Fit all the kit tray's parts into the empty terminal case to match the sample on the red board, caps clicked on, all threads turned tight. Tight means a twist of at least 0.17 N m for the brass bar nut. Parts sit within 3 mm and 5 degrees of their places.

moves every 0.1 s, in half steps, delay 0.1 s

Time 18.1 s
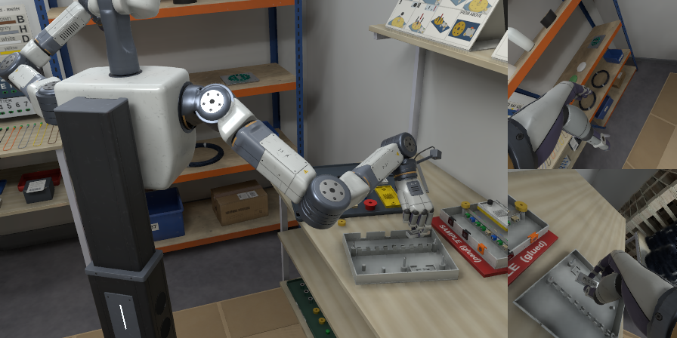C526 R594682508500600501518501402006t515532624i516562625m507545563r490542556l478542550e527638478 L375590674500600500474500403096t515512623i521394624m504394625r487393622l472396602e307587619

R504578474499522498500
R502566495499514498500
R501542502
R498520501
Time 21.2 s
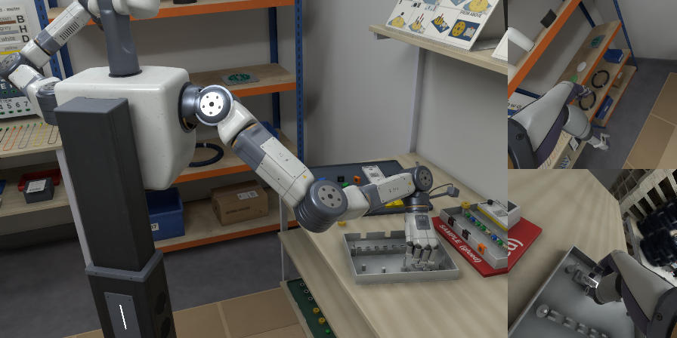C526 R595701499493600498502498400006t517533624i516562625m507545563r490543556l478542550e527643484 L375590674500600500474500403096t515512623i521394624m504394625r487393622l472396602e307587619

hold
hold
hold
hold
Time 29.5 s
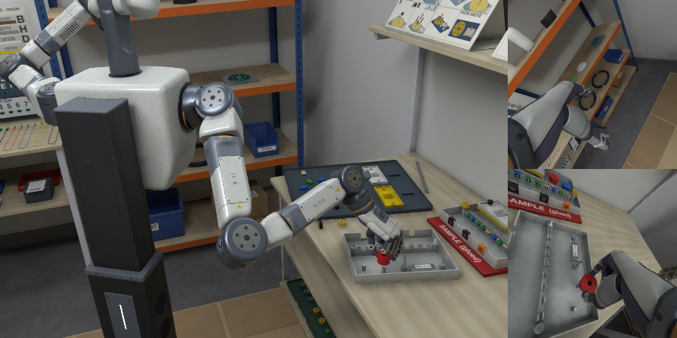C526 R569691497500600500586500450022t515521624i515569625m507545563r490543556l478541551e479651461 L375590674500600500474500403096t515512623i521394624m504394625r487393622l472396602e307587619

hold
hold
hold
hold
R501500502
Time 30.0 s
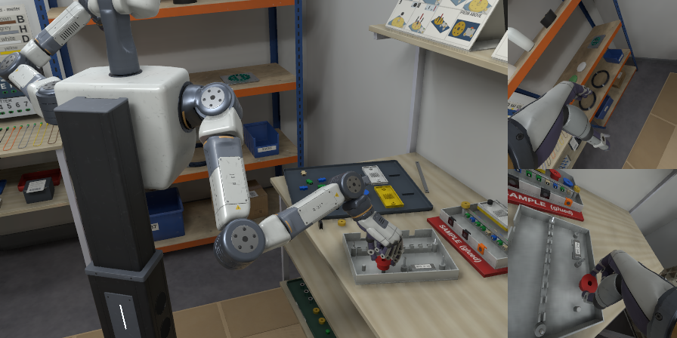C526 R569693497500600500587500450021t515521624i514570625m507545563r490543556l478541551e479651462 L375590674500600500474500403096t515512623i521394624m504394625r487393622l472396602e307587619

R503502503502500499500
R503504503
R503504501
R500504500
R500506500
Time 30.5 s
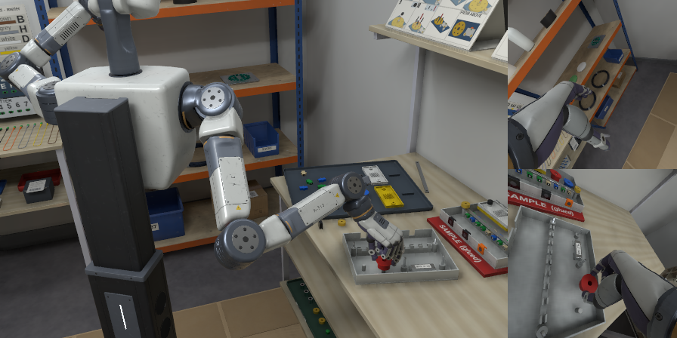C526 R570694498501600501587500450021t515521624i514570625m507545563r490543556l478541551e479652462 L375590674500600500474500403096t515512623i521394624m504394625r487393622l472396602e307587619

R500506500
R500506500
R500508500
R500510500
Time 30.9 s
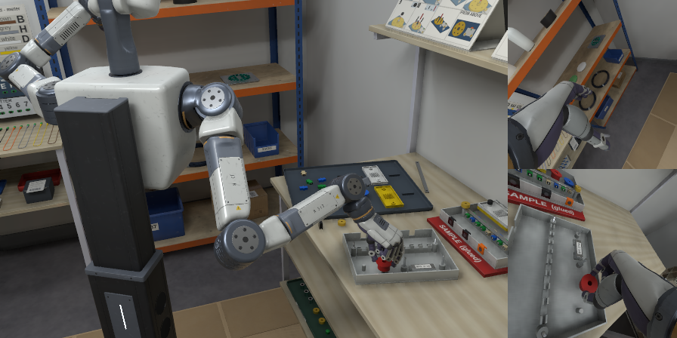C526 R570695498501600500587500450021t515521624i514570625m507545563r490543556l478541551e479652462 L375590674500600500474500403096t515512623i521394624m504394625r487393622l472396602e307587619

R500510500
R500510500
R500510500
R500510500
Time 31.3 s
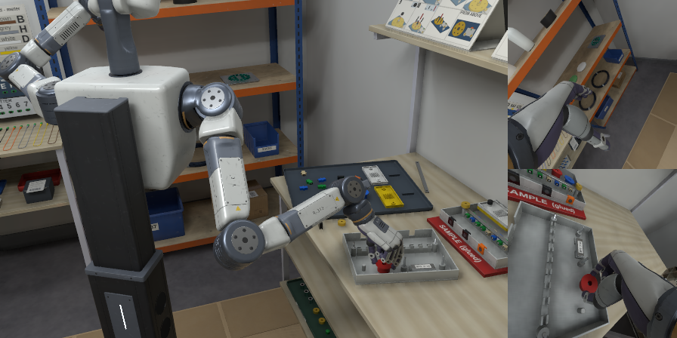C526 R570697498501600500587500450021t515521624i514570625m507545563r490543556l478541551e478653463 L375590674500600500474500403096t515512623i521394624m504394625r487393622l472396602e307587619

R500508500
R500506500
R500504500
hold
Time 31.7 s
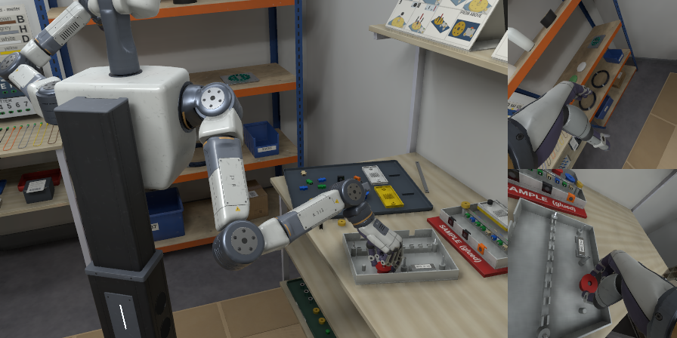C526 R570698498501600500587500450021t515521624i514570625m507545563r490543556l478541551e478653463 L375590674500600500474500403096t515512623i521394624m504394625r487393622l472396602e307587619

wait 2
R500498500t500507499i501493499
Rt501500500i500499500
R500496500t500498500i500502500
R500492500t500496500i500504500
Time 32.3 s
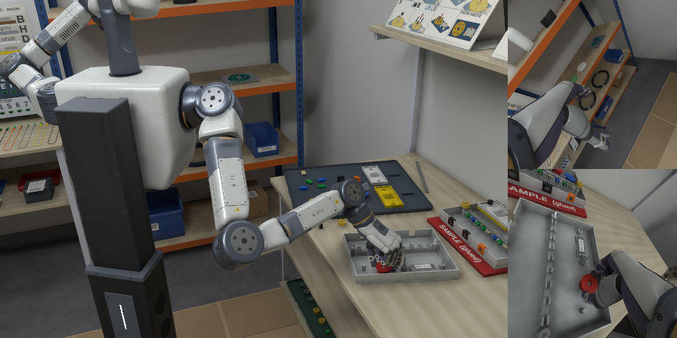C526 R569698498501600501587500450023t515520624i514571626m507545563r490543556l478541551e478653463 L375590674500600500474500403096t515512623i521394624m504394625r487393622l472396602e307587619

R500474500t500491500i500511500m500499503r500499502l500499501
R499454503m500499507r500498506l501498505
R501432517500504500500t500496500i500506500m500498507r500499504l500499504e529488492
R502422536501506502500i501501500m500499507r500497504l501499503
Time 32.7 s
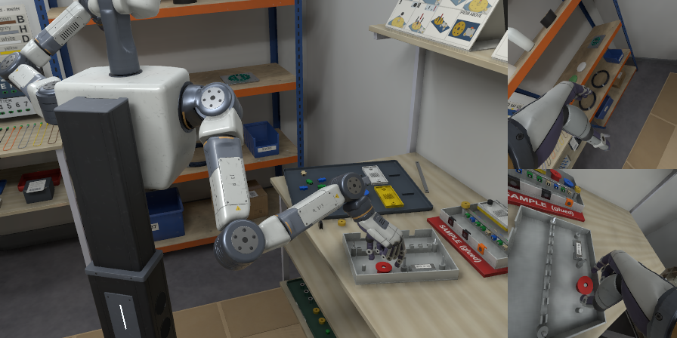C526 R569690499501600501586499449036t515512624i514581626m507544568r490542560l478540555e480652462 L375590674500600500474500403096t515512623i521394624m504394625r487393622l472396602e307587619

R506434574501510502500m499500505r500498504l500500502
R507458608499512503500t500501500r500499505
R509480631498514501500m500501502l500500502e603530577
R509492631498514501500m500500501e600524585
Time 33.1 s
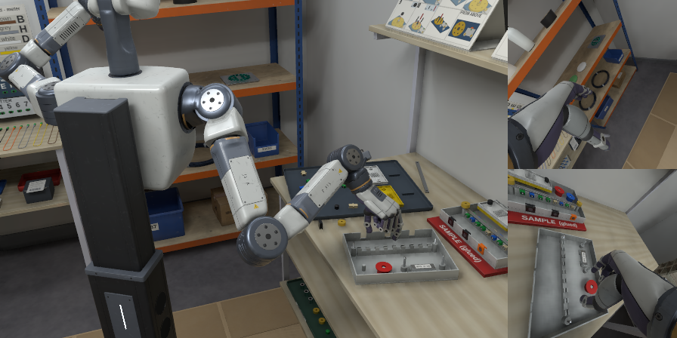C526 R570681514500600501583500444035t515512624i515581626m506543573r490540565l478539556e491654467 L375590674500600500474500403096t515512623i521394624m504394625r487393622l472396602e307587619

R506498611500514500500l501500502e581520581
R504498585500512500500e559516570
R504498575500510500500l501500502e558498553
R507498577502508499500e599436518
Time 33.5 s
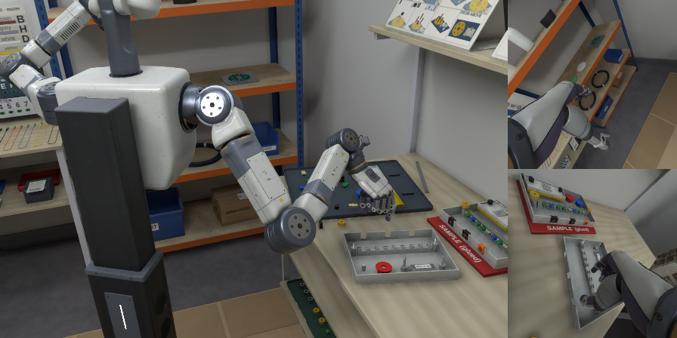C526 R572680534501600500577500437035t515513624i515581626m506543574r490540566l479539558e508658482 L375590674500600500474500403096t515512623i521394624m504394625r487393622l472396602e307587619

R507502586501510502500e634388507
R505502592501512502500e638376532
R504502594501514502500e614400566
R504500601501514502500e588426588
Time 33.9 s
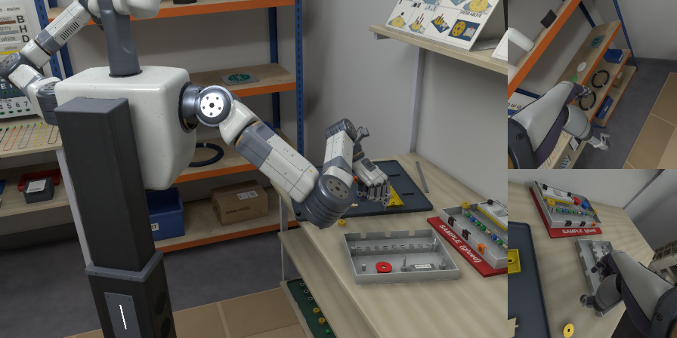C526 R573681551501600500572499431034t515513624i515581626m506543574r490540566l479539559e530642487 L375590674500600500474500403096t515512623i521394624m504394625r487393622l472396602e307587619

R504498601501514502500e567446600
R505498598501512502500e550460600
R507500591503512501500e537468595
R506502589503510501500e524480596
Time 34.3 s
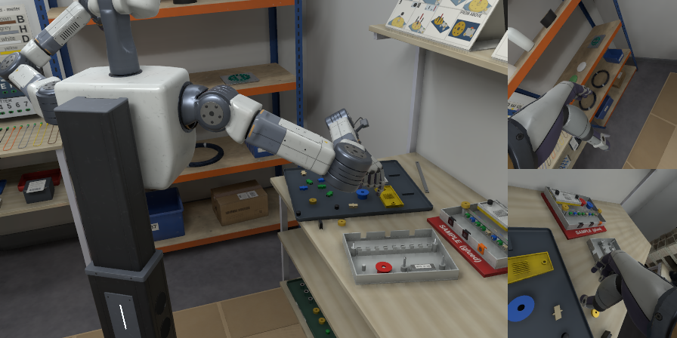C526 R574681572500600500565499424034t515513624i515581626m506543574r490540566l479539559e546629510 L375590674500600500474500403096t515512623i521394624m504394625r487393622l472396602e307587619

R506504593503510501500e512490599
R504510601501510502500e503500608
R505520596500510500500e495504605
R504540579500508500500e485516587
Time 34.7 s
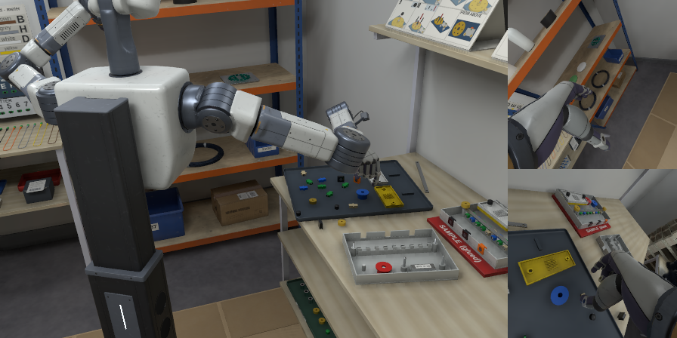C526 R576682588500600500560500420034t515513624i515581626m506543574r490540566l479539559e548628525 L375590674500600500474500403096t515512623i521394624m504394625r487393622l472396602e307587619

R503552551502506499500
R501552523
R500538504
R499520498
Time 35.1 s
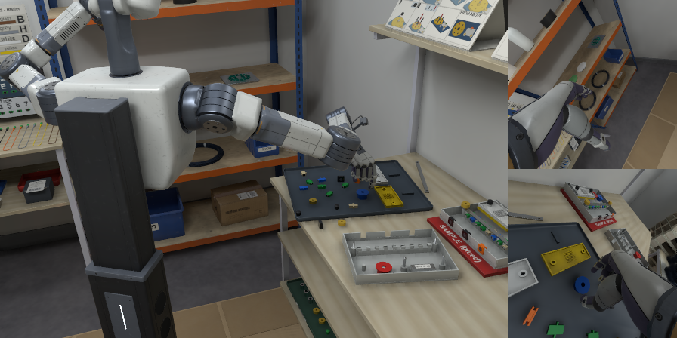C526 R576691598500600500557500418034t515513624i515581626m506543574r490540566l479539559e545632539 L375590674500600500474500403096t515512623i521394624m504394625r487393622l472396602e307587619

hold
hold
R501510502
R500520500
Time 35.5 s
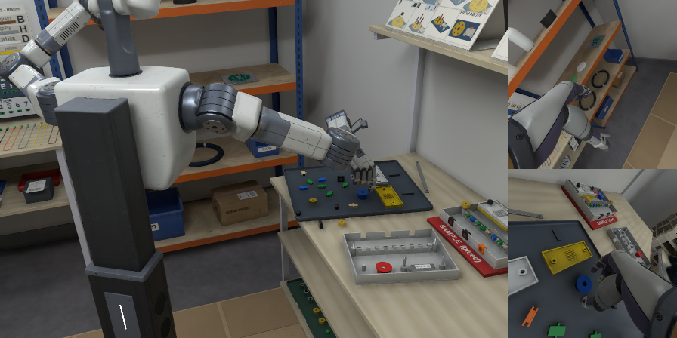C526 R576693598500600500557500418034t515513624i515581626m506543574r490540566l479539559e544633539 L375590674500600500474500403096t515512623i521394624m504394625r487393622l472396602e307587619

R500526500
R502524499
R502518499
R500512500
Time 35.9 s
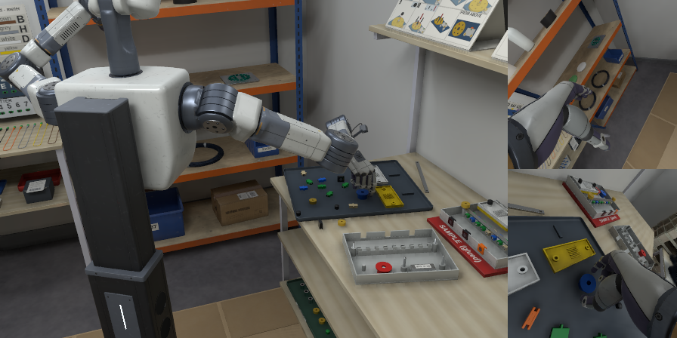C526 R576698598500600500557500418034t515513624i515581626m506543574r490540566l479539559e543635539 L375590674500600500474500403096t515512623i521394624m504394625r487393622l472396602e307587619

hold
hold
hold
Rt500511500i500489500
Rt500504500i500496500
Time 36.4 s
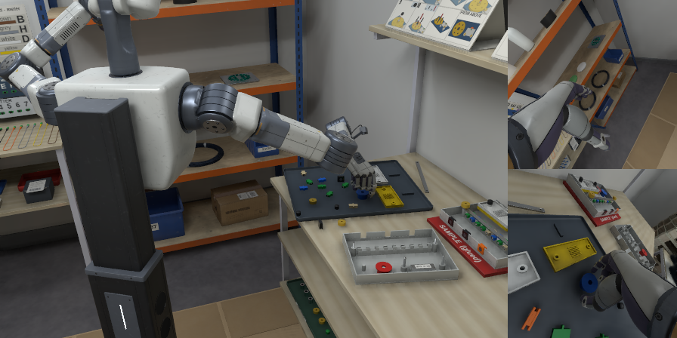C526 R576699598500600500557500418034t515513624i515581626m506543574r490540566l479539559e543635540 L375590674500600500474500403096t515512623i521394624m504394625r487393622l472396602e307587619

Rt500503500i500496500
Rt500503500i500495500
hold
hold
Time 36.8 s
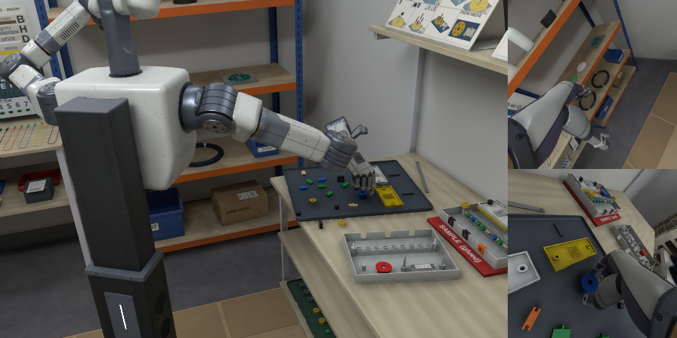C526 R576699598500600500557500418026t515518624i515574626m506543574r490540566l479539559e543635540 L375590674500600500474500403096t515512623i521394624m504394625r487393622l472396602e307587619

Rt500501500i500496499
Rt501506499i501492498m500500499r500500499l500500499
Rt501511498i501487497m500500497r500500497l500500497
Rt501514497i501487497
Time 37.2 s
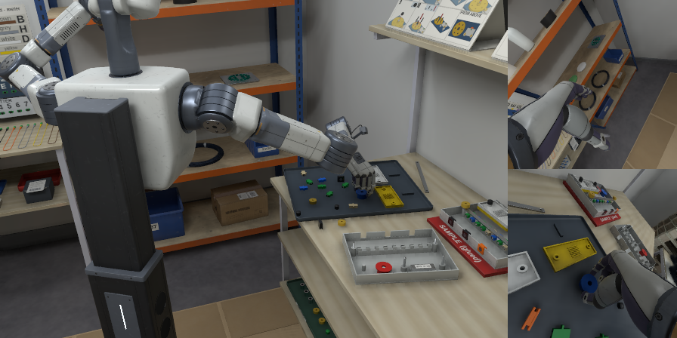C526 R576698598500600500557500418022t515519625i515570625m506543574r490540566l479539559e543635540 L375590674500600500474500403096t515512623i521394624m504394625r487393622l472396602e307587619

R500488500t500514497i501487497m500500497r500500497l501501497
R500468500m500500497r500500497l501501498
R498438496m500500497l501501498
R497414488m500500497r500500497l500500498e522462480
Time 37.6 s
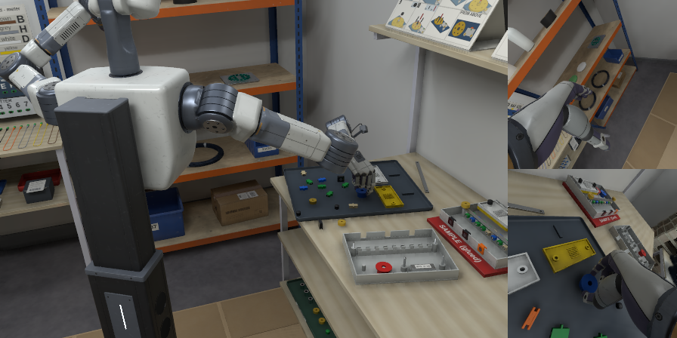C526 R576695598500600500557500418021t515521624i515570625m506543569r490540562l479540555e544633538 L375590674500600500474500403096t515512623i521394624m504394625r487393622l472396602e307587619

R493412459499502498500e532444453
R487430419m500500497r500501497l500500498e539428418
R478456383498504501500
R476476369m500500497r500501498l500501498
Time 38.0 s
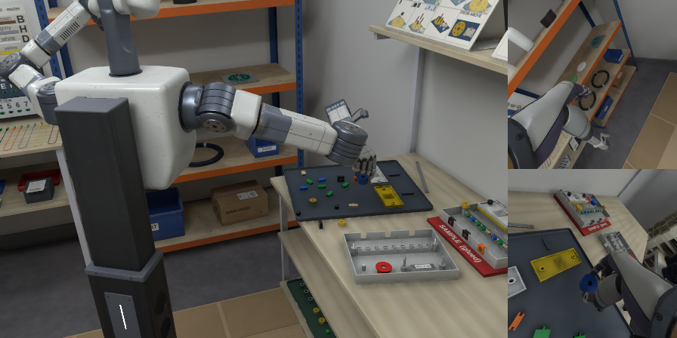C526 R574680587501600500556500417021t515521624i515570625m506543566r490541559l478540553e550621524 L375590674500600500474500403096t515512623i521394624m504394625r487393622l472396602e307587619

R474490365
R474498365499502503500m500501498r500501498
R474500365
R474500365501504502500
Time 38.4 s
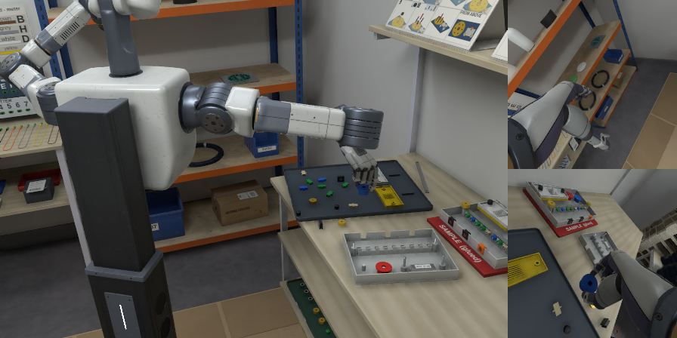C526 R570678564501600500555500417021t515521624i515570625m506544564r490541557l478541552e553603509 L375590674500600500474500403096t515512623i521394624m504394625r487393622l472396602e307587619

R474500363e473348464
R474498363499504503500e467370473
R474498365499504503500
R474500365
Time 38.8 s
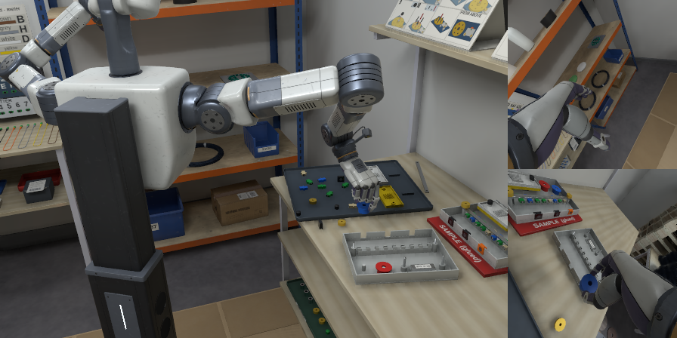C526 R564678538501600501554500416021t515521624i515570625m506544563r490542556l478541551e548573501 L375590674500600500474500403096t515512623i521394624m504394625r487393622l472396602e307587619

R474506370500502500500
R475514371500502500500
R479534391
R486556423498502501500e507538471
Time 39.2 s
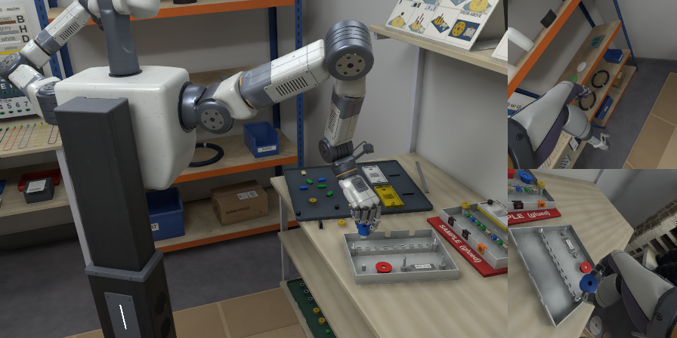C526 R559680509501600501552500414021t515521624i515570625m506544563r490542556l478541551e541557498 L375590674500600500474500403096t515512623i521394624m504394625r487393622l472396602e307587619

R494568461498502501500e515570454
R499562487e514574457
R499542498e511550480
Re505522491
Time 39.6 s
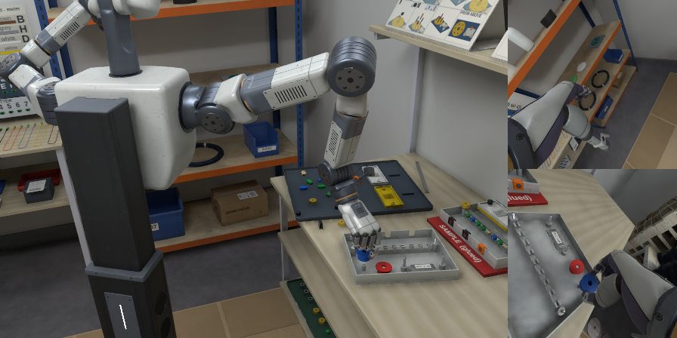C526 R557691502500600500551500414021t515521624i515570625m506544563r490542556l478541551e543567492 L375590674500600500474500403096t515512623i521394624m504394625r487393622l472396602e307587619

hold
R501498502
hold
R502502499
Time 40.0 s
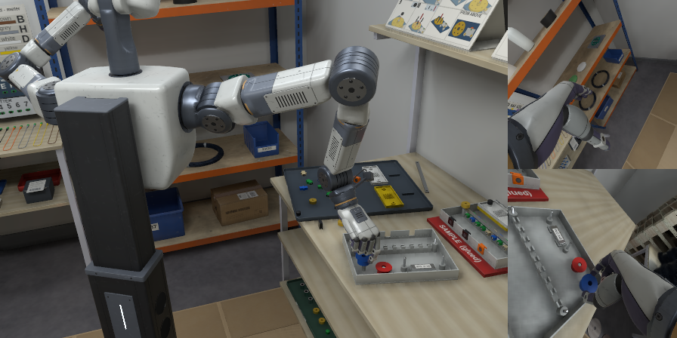C526 R557693502500600500551500414021t515521624i515570625m506544563r490542556l478541551e544570491 L375590674500600500474500403096t515512623i521394624m504394625r487393622l472396602e307587619

R503504497
R503508497503500501500
R503508497
R501508497
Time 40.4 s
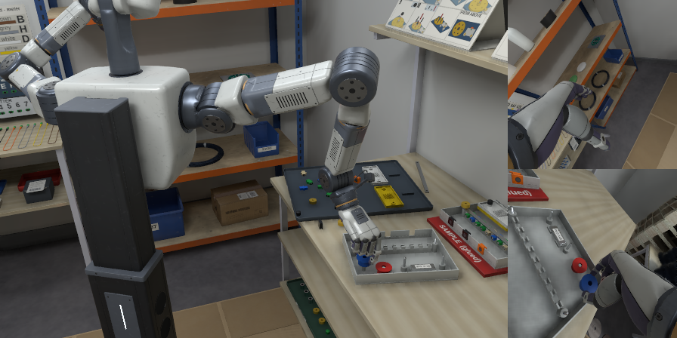C526 R558694502500600501551501414021t515521624i515570625m506544563r490542556l478541551e544571491 L375590674500600500474500403096t515512623i521394624m504394625r487393622l472396602e307587619

R500506500
R498506501
R500506500e500510496
R500510500e500512491
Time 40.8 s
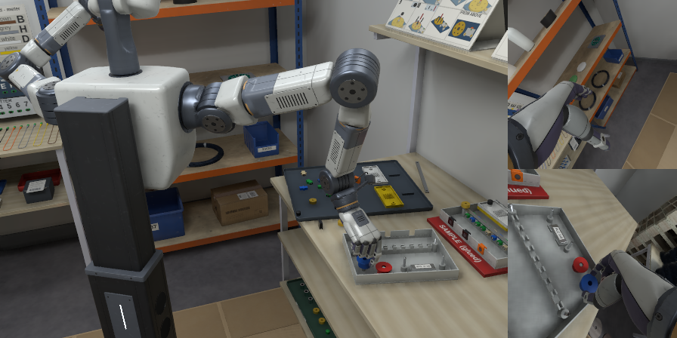C526 R558695501500600501551501414021t515521624i515570625m506544563r490542556l478541551e545572492 L375590674500600500474500403096t515512623i521394624m504394625r487393622l472396602e307587619

R501510502e500514491
R500510500
R500510500
R500512500
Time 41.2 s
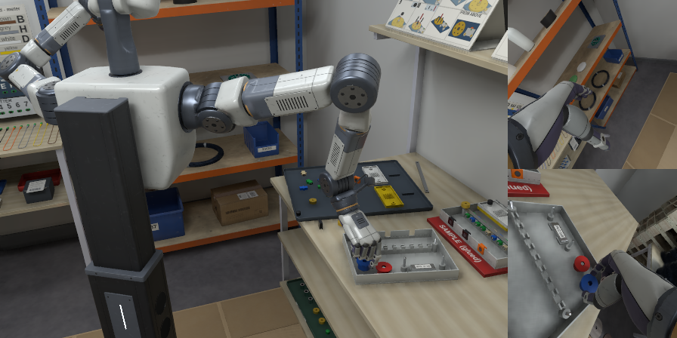C526 R558697501500600501551501414021t515521624i515570625m506544563r490542556l478541551e545574490 L375590674500600500474500403096t515512623i521394624m504394625r487393622l472396602e307587619

R500510500e500512496
R500508500e499510492
hold
hold
